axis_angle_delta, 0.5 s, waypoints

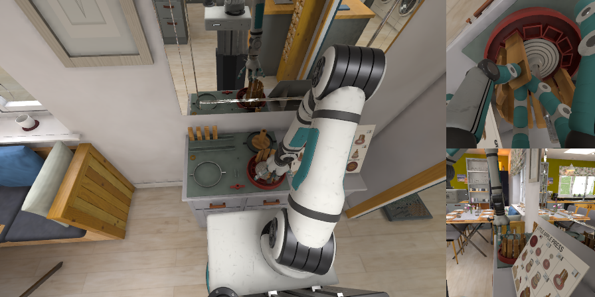R 422 -112 147, 12 0 -99, 99 -3 12, 8, tips 0 -13 147, 89 -29 145, 6 9 146, -7 10 145, -99 -32 140. Base. Camera 13 180 1017, 55 -5 -83, -9 -100 0

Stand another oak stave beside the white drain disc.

position: 0.0 0.0 1.0; rotation: -0.20 -0.96 0.21 0.3; gripper: 2.3; thumb: 0.0 -0.8 -0.1; index: 1.0 -0.3 -0.5; middle: 0.7 0.9 -0.1; ring: -0.5 0.7 0.0; little: -0.5 -0.2 -0.4
base: 0.0 0.0 0.0
